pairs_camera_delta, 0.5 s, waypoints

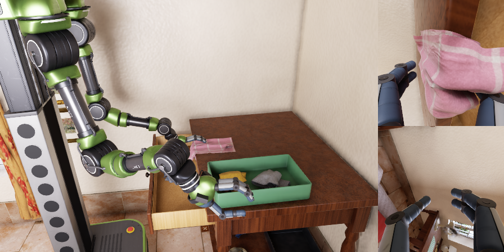R 149 210 767, 95 30 0, 28 -89 -35, 40, tips 0 -29 145, 12 28 147, -12 28 146. L 58 126 1561, 94 28 19, -34 86 39, 94, tips 0 55 146, 12 -56 147, -12 -56 147. Base. Camera 1542, -5 -90 -43

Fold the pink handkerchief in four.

R: position x=+0 y=+0 z=+0 thumb thumb_x=+0 thumb_y=+0 thumb_z=+0 index index_x=+0 index_y=+0 index_z=+0 middle middle_x=+0 middle_y=+0 middle_z=+0 | L: position x=-28 y=-1 z=-3 rotation rx=+0.1 ry=+1.2 rz=-2.5 grip=-17 thumb thumb_x=+0 thumb_y=-4 thumb_z=+0 index index_x=+0 index_y=+7 index_z=-1 middle middle_x=+0 middle_y=+7 middle_z=-1
